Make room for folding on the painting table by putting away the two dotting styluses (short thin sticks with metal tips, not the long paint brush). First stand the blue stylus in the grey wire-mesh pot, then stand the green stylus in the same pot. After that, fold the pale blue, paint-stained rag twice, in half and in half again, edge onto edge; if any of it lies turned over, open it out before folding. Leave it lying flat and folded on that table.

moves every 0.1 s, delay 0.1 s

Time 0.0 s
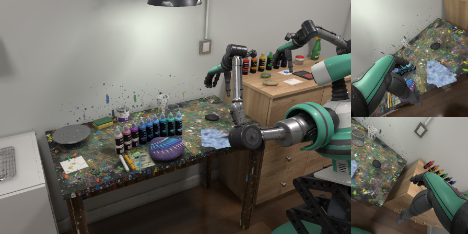C527 R635618605501600500454500589096t515488623i521606624m504606625r487607622l472604602e718601617 L554629558500600500547500412096t515512623i521394624m504394625r487393622l472396602e569648487

hold
Lm500502500
Li498500500m500519499r500511501l500502501
Li496500500m500544485r500542494l502524507
Li495500500m502555462r502563467l506554496
Lm502541456r503550448l507561468
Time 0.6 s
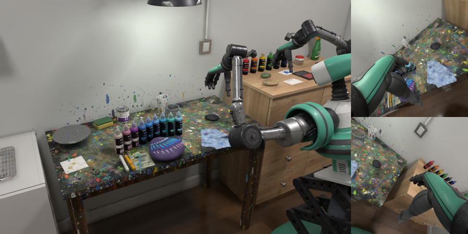C527 R635618605501600500454500589096t515488623i521606624m504606625r487607622l472604602e718601617 L554629558500600500547500412086t515512623i518395624m504428617r487423620l473411608e569648487

Li498500500m502517469r502523457l505538455
Ll501511465
Lm500501494l500500486
Li500501500m500500496r500499495l500499494
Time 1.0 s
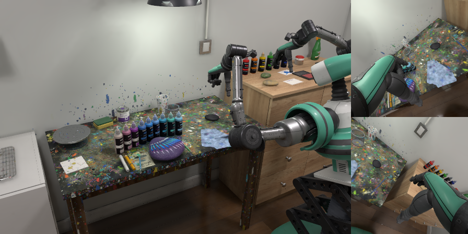C527 R635618605501600500454500589096t515488623i521606624m504606625r487607622l472604602e718601617 L554629558500600500547500412072t515512623i515395624m506456578r490461571l478462564e569648487

L493505497499499501500t500494501i500506501
L481514492499496501500t500489501i500511501
L471522487498494502500t500488501i500514498
L465527485497493503500t500489499i500514492
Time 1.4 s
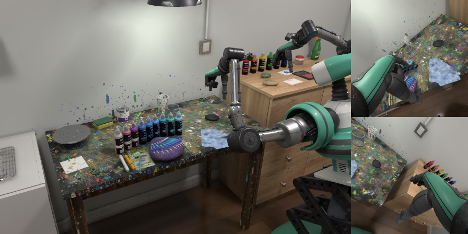C527 R635618605500600500454500589096t515488623i521606624m504606625r487607622l472604602e718601617 L548633556499600499550500413059t515504624i516404625m506456575r490460566l478461560e568652488

L462529484497492503500t500489493i500514484e500530506
L461529483497492503500t500488485i501511485e504525498
R501499499 L461529483496492504500t500490484i501510491e505521496
L461529483496492504500t501491489i501510498
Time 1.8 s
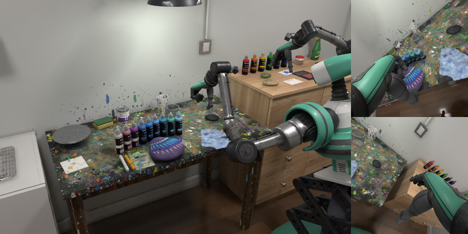C527 R635618605501600500454500589096t515488623i521606624m504606625r487607622l472604602e718601617 L531645548495600495560499420034t516488614i516423609m506456575r490460566l478461560e568666491

L460530483497492504500t501488495i501510500
L460529483497492504500t501489498i500505500
L460529483496492503500t501493500i500501500
L460529483496491503500t500497498i501506497m500500498r500500499l501500498
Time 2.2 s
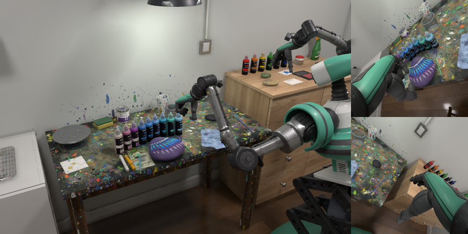C527 R635618605501600500454500589096t515488623i521606624m504606625r487607622l472604602e718601617 L514659541492599489569498427016t517475606i517432608m506456575r490460566l478461560e570674491

L460530483497491504500t500504500i501502500m500500499r500501500l501500500
L460530483497492504500t500499500i500501500r500501500
L460530483497492504500t500499500i500501500m500500501r500500501
L461530483496492504500t501489497i502510496m500500499r500499498l500499498
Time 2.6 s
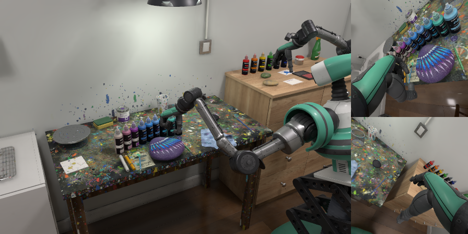C527 R635618605501600500454500589096t515488623i521606624m504606625r487607622l472604602e718601617 L497671533490598483577497437014t517475606i518434607m506456573r490460566l479461560e571678490

L460529484496492504500t501498500i500500501m500500501r500499500l500500499
L460529484497492504500t501496499i500502499m500500499r500500499
L461528484497492504500t500503502i499494502m500500501r500500501l500500501
L463527485497493504500i499497501l500500501
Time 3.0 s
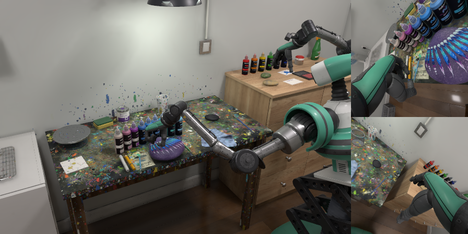C527 R635618605501600500454500589096t515488623i521606624m504606625r487607622l472604602e718601617 L480685526489597477585497447007t518469605i518438606m506456573r490460565l479461559e571678490

L468523487498494504500
L473519489498495504500
L482511493499496503500
L492503497
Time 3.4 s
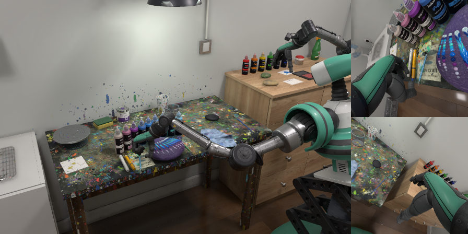C527 R635618605501600500454500589096t515488623i521606624m504606625r487607622l472604602e718601617 L467694520487595473589499454011t518472607i517435608m506456574r490460566l478461560e569673492

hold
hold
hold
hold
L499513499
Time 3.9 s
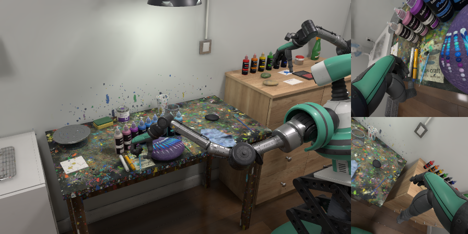C527 R635618605501600500454500589096t515488623i521606624m504606625r487607622l472604602e718601617 L466695520486595473589500455011t518472607i517435608m506456574r490460566l478461560e569673492

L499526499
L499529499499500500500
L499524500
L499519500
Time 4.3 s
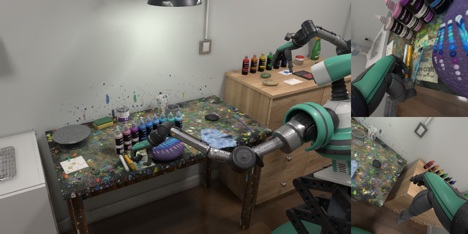C527 R635618605501600500454500589096t515488623i521606624m504606625r487607622l472604602e718601617 L466705519486595472589500455011t518472607i517435608m506456574r490460566l478461560e570677492

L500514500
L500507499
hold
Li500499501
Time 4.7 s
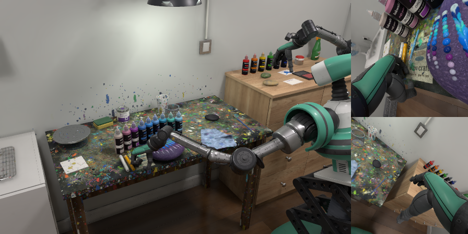C527 R636618605500600500454500589096t515488623i521606624m504606625r487607622l472604602e718601617 L465709519486595472589500455011t518472606i518435607m506456574r490460566l478461560e570679493

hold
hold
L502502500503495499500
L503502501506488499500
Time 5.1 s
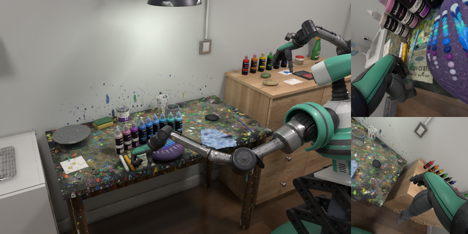C527 R635618605501600500454500589096t515488623i521606624m504606625r487607622l472604602e718601617 L465709519486595473590501456011t518472606i518435607m506456574r490460566l478461560e570679493

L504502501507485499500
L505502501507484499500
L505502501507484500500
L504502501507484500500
